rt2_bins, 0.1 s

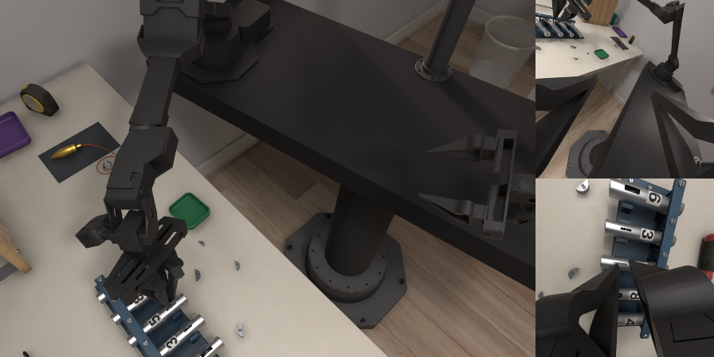R 596 -124 76, 22 27 -94, 94 21 28, 12. L 252 128 220, 20 -93 -32, -90 -30 31, 66. Camera 684 141 726, -46 -34 -82, -58 81 0

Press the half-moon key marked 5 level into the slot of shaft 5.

0 129 128 129 143 143 108 209 128 128 128 128 128 128 0
